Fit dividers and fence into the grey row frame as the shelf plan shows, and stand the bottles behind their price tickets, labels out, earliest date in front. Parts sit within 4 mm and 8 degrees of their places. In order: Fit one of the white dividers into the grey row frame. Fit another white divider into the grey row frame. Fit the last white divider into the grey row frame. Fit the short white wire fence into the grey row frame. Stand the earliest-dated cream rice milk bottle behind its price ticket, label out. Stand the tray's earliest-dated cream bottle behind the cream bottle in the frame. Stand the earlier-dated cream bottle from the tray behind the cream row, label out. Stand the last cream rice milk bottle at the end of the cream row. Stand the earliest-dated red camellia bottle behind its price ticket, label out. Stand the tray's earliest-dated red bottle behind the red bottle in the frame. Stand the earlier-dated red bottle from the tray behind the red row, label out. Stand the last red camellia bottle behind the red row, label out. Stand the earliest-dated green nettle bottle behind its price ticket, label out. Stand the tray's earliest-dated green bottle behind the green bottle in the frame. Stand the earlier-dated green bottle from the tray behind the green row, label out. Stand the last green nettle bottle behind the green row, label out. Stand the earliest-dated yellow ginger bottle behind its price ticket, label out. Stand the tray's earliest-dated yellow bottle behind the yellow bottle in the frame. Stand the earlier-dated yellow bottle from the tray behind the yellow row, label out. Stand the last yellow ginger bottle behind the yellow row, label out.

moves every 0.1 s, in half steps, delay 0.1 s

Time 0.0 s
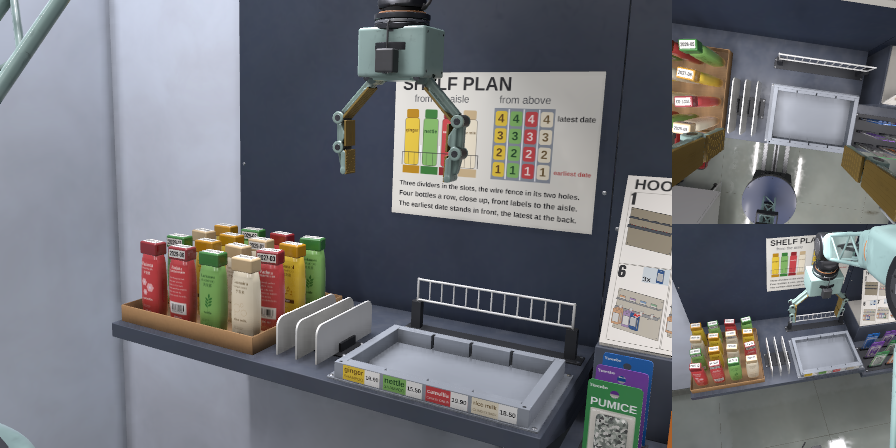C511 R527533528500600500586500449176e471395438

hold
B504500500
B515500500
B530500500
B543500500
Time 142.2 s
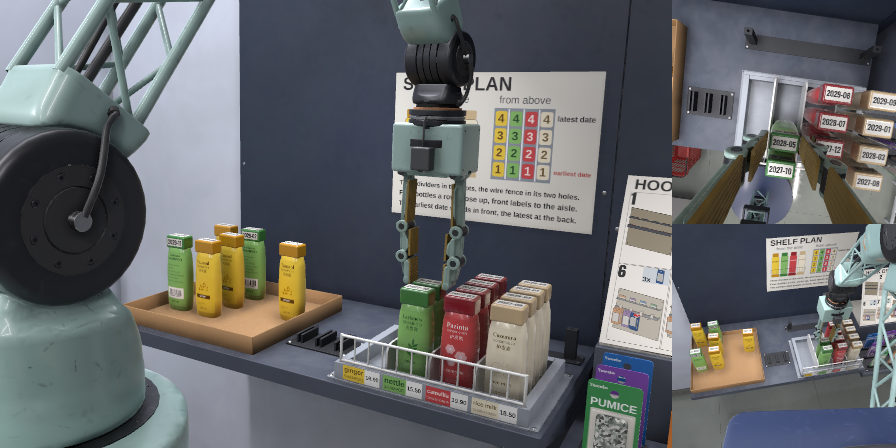C511 R538566520500600500587500451055e494391460

R446478570499458498500
R437492581500436500507
R431500586498422501500
R432500582501414502500
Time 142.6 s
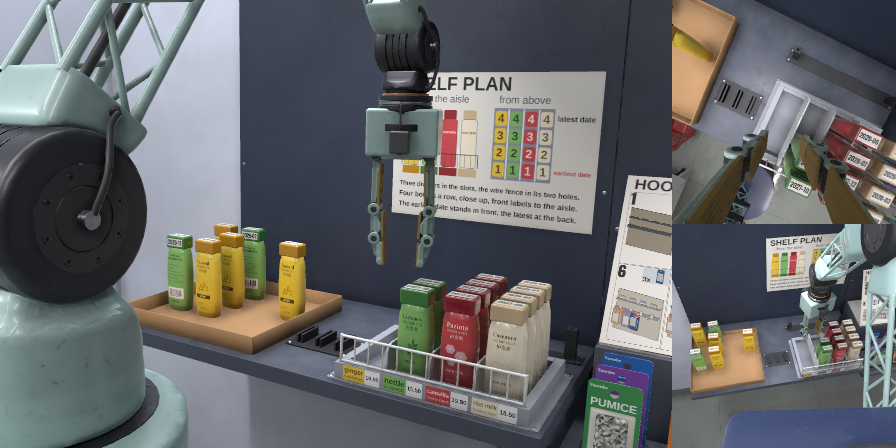C511 R525564537501600499600499500062e486392468

R434500580503410503500
R436502579503410503500
R435502582503412503500
R434500580503412503500
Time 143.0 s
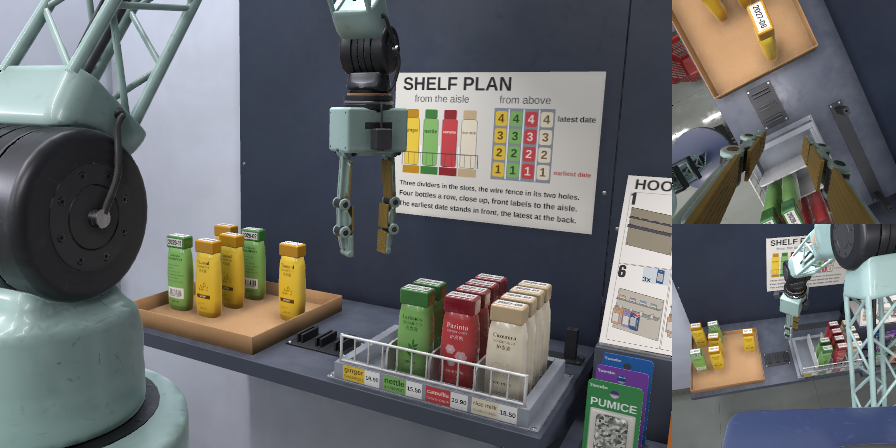C511 R512564553501600499583500556062e478396478

R434500580503410503500
R435502582504412502500
R435502582504412502500
R434502580503412503500
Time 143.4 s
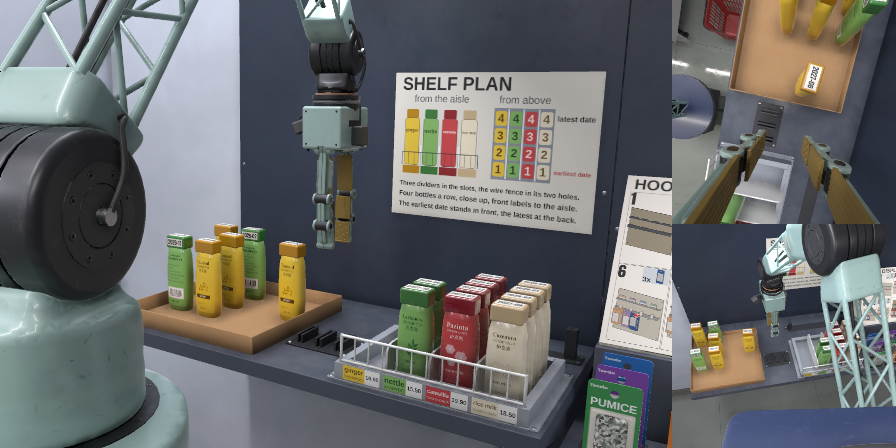C511 R496564573501600499521501598062e470401488

R435502582503412503500
R435500582504412502500
R435500582504412502500
R434500580504410502500
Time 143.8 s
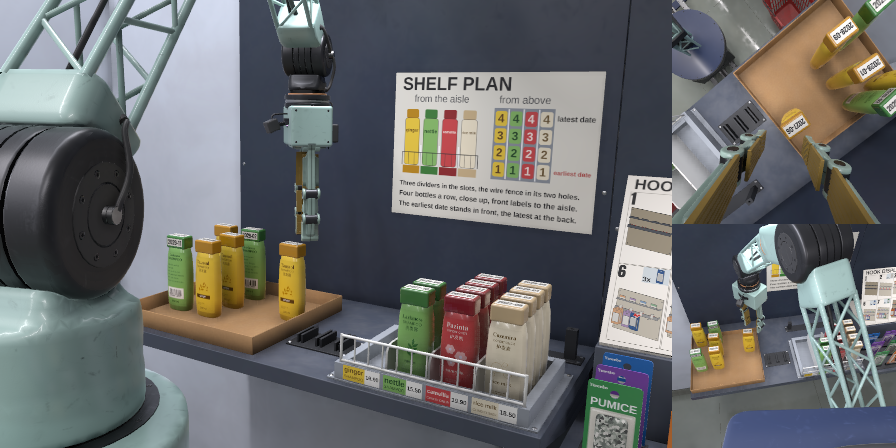C511 R481564590501600499455501589062e462408498

R435502582503412503500
R434502580503416503500
R433502586504432502500
R431502586504452502500
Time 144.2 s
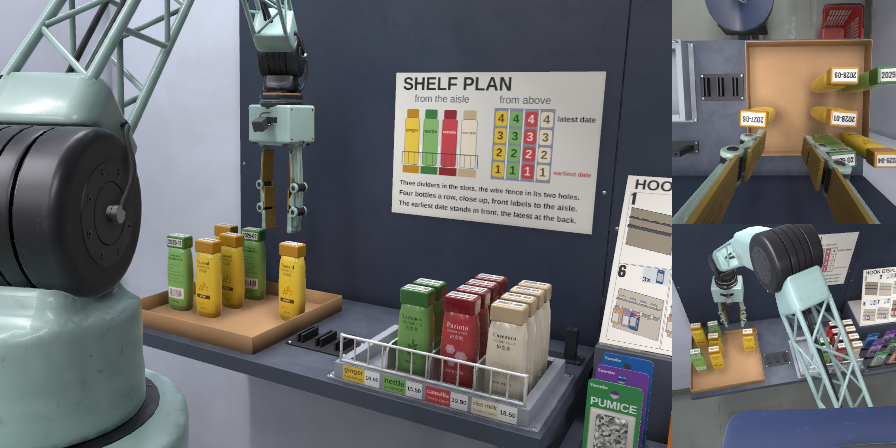C511 R467564608500600499414501550062e455417508

R434502583504474502500
R442502574
R458500553
R475502533
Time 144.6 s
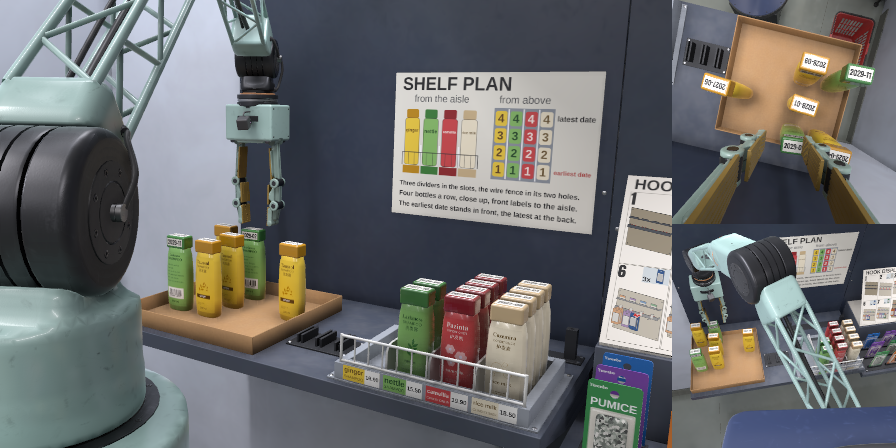C511 R456565621501600498410501543062e448427517

R490500516
hold
R502500499503500500500
hold
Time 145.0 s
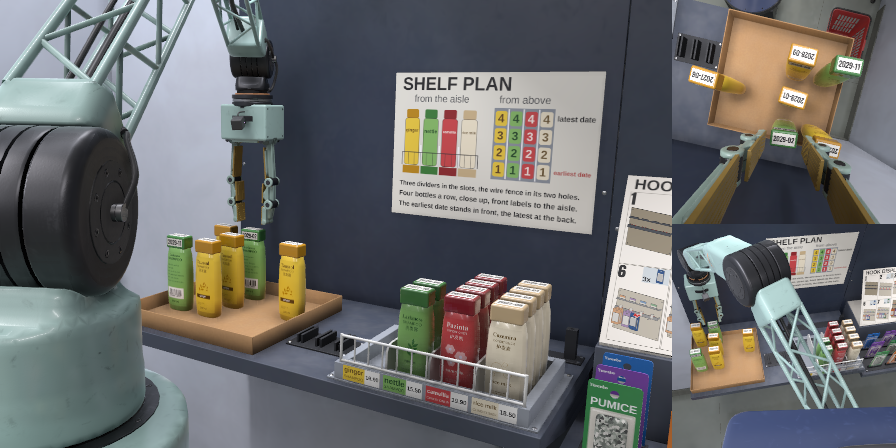C511 R455565623500600500410500544062e447428518

hold
R500516500
R499532498
R500542500
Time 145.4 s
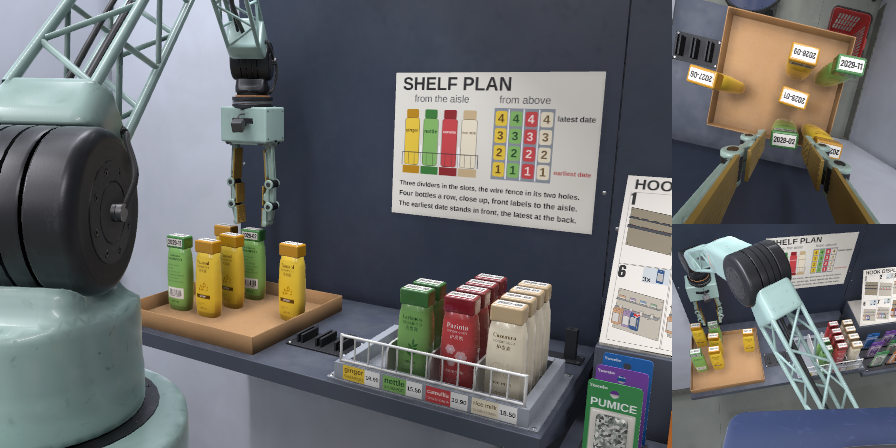C511 R455569623500600500410500544062e447429519

R500536500500500500497
R500524500
R500510500
hold
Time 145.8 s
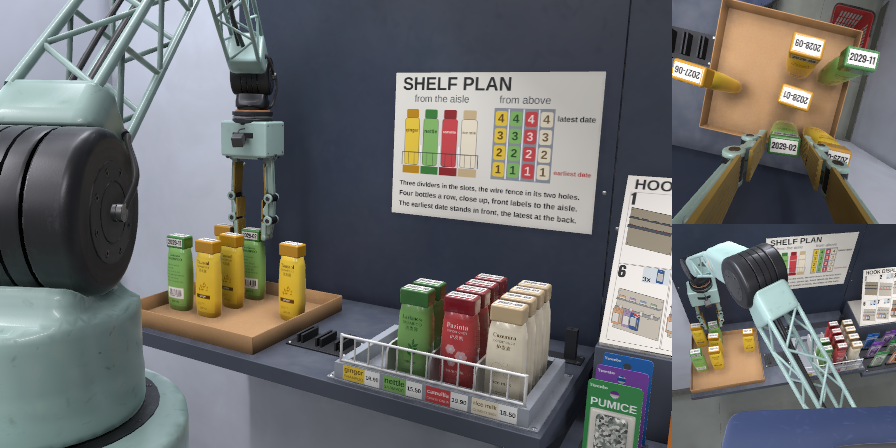C511 R455574623500600500410500544059e447431521

R500500500500500500486
hold
hold
R500502500500500500493
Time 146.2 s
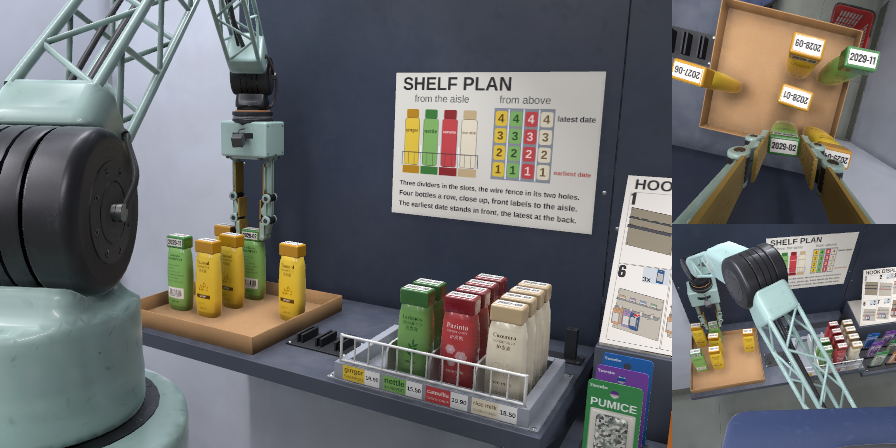C511 R455574623500600500410500544049e447431520

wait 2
R500486500
R500466500
R500432497
R503408497
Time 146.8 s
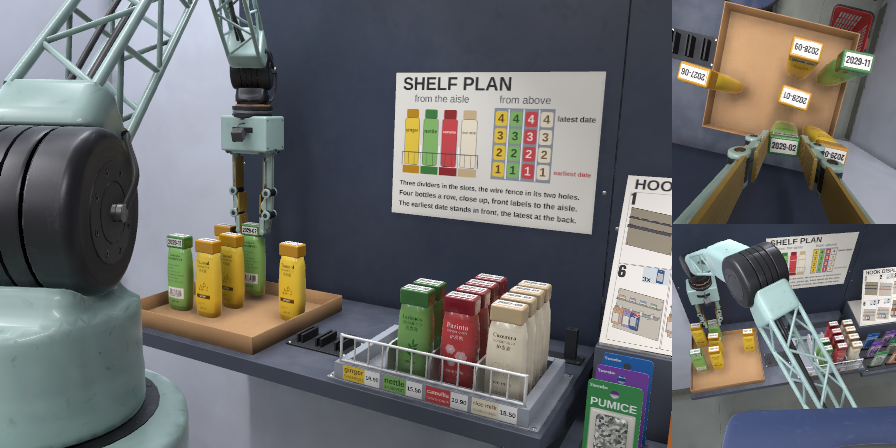C511 R455567623500600500410500544049e447428518

R511394488500508500500
R520394481500522500500
R530398470498546501500
R539406463498566501500
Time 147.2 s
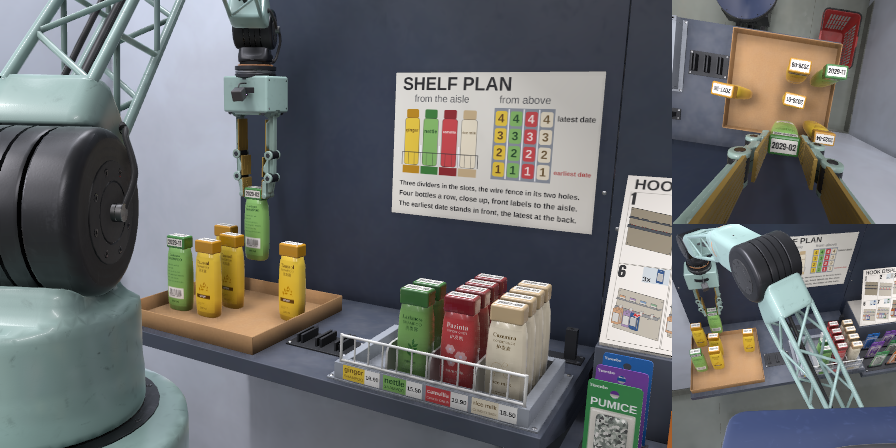C511 R460541618500600501424500565049e449417509

R547418453498578501500
R554430446498584501500
R563452438497586500500
R572474430497586500500
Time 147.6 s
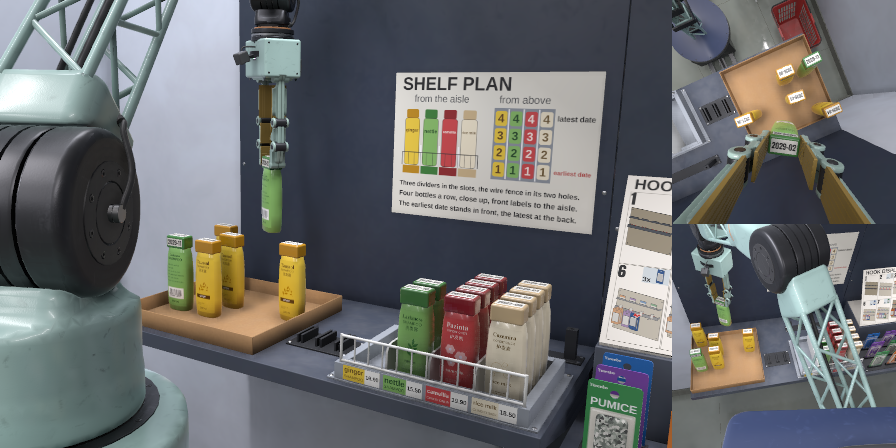C511 R472529606500600501477499597049e454405496

R574490426497586500500
R575496425497586500500
R574500426496586498500
R575500425494586499500
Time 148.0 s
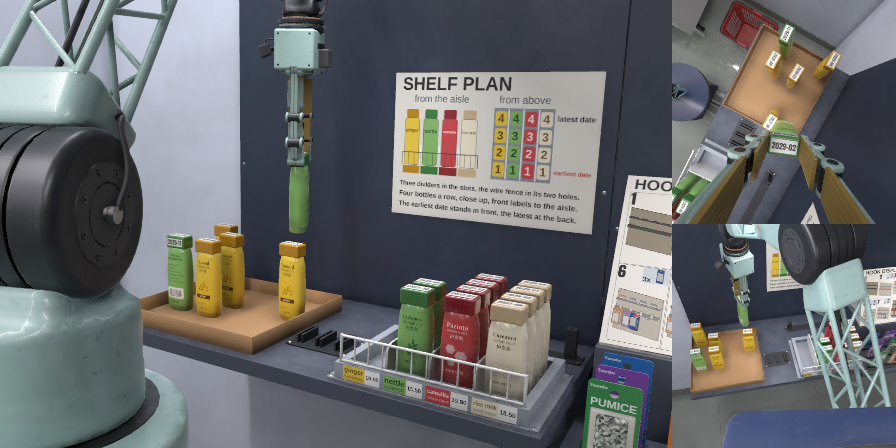C511 R488528589500600501542499591049e461397485

R574502426497586500500
R574510426497586500500
R574516426496586498500
R574520429496586498500
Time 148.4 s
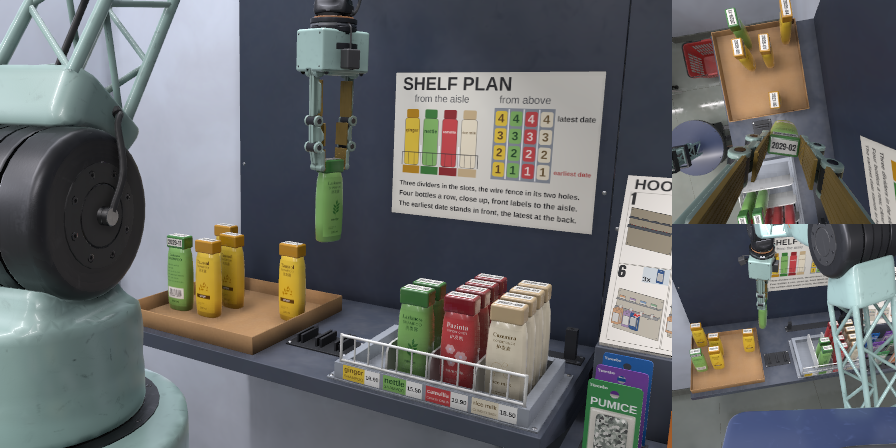C511 R502530575499600501585500553049e469391475

R571524429497586500500
R571528429497586500500
R572532427497586500500
R571532429496582498500
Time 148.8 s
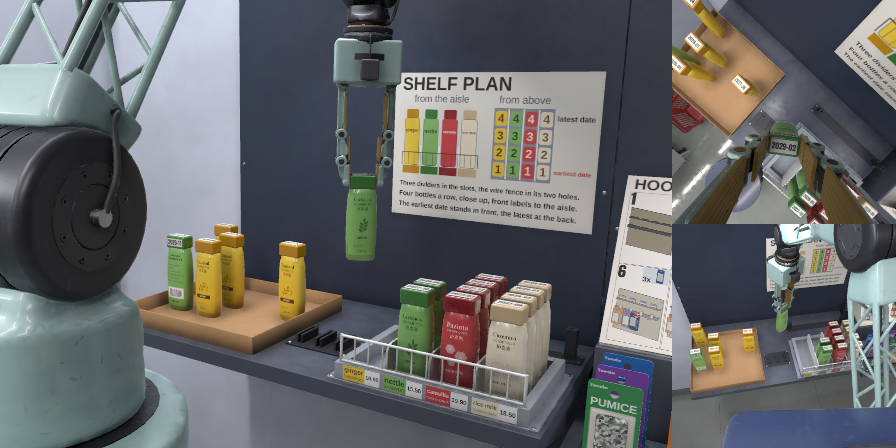C511 R518537559499600501599501489049e476389468

R572530427497570497500
R572530427497554497500
R574530426497532500500
R574532426497514500500
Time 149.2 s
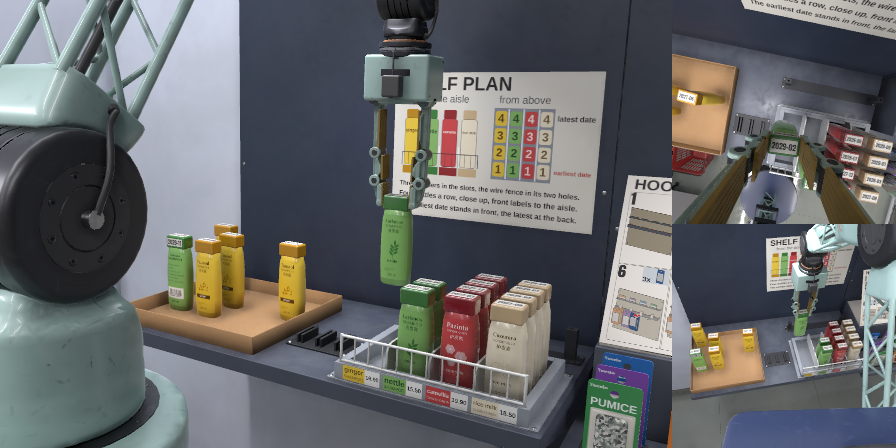C511 R534544543499600501587502450049e485388462

R568530431
R558524439497500497500
R542518457
R527510476
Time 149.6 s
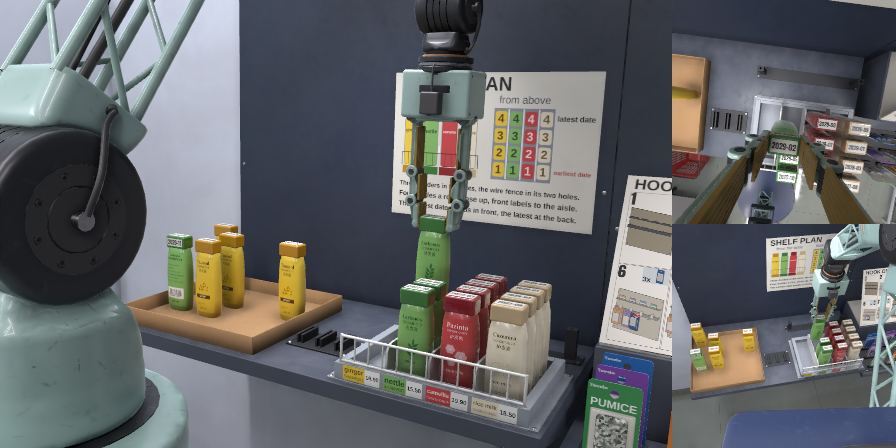C511 R547550530499600501585501448049e493389458

R511504488
hold
hold
hold
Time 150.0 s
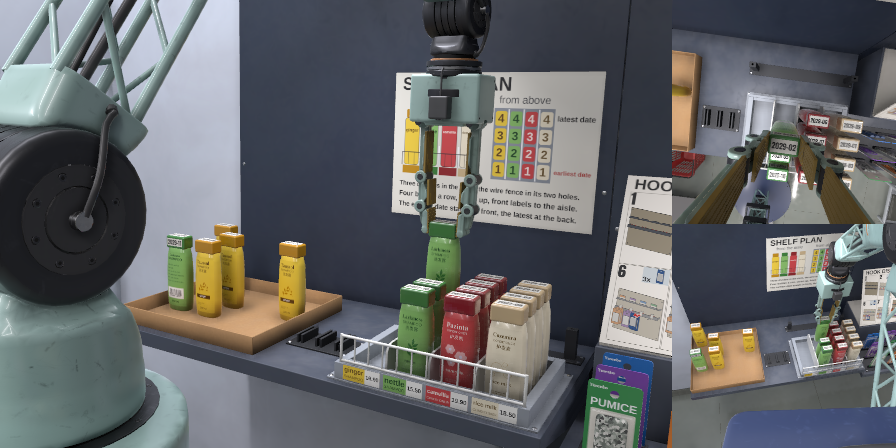C511 R548550529500600500586500448049e493389458

R497518500
R496540495
R494566492
R493578488
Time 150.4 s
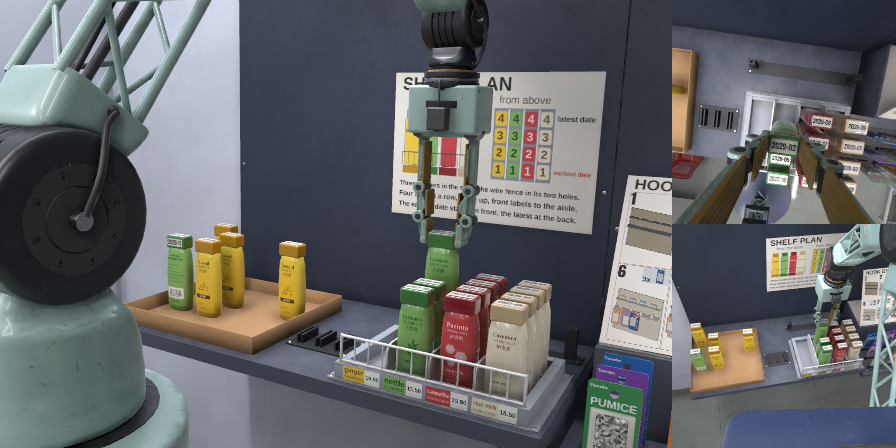C511 R547561528500600500586500448049e496392461

R495574491
R498558494
R497536497
R499524498500500500510
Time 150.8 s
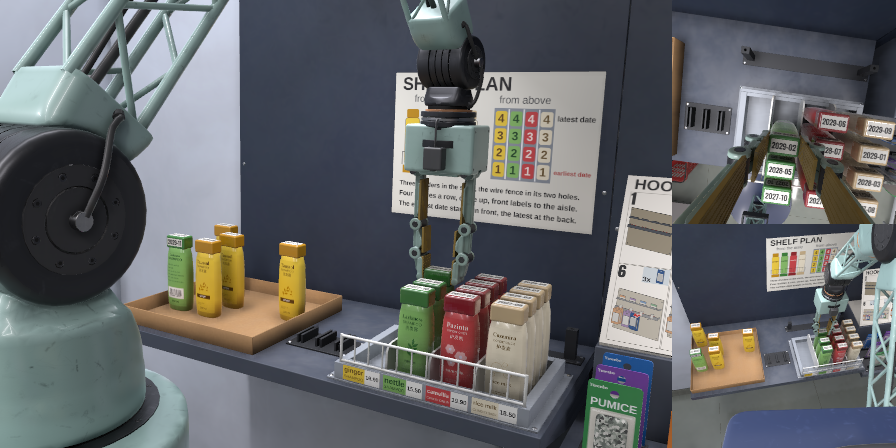C511 R547572526500600500586500448049e500397467

R500510500500500500506
hold
hold
hold
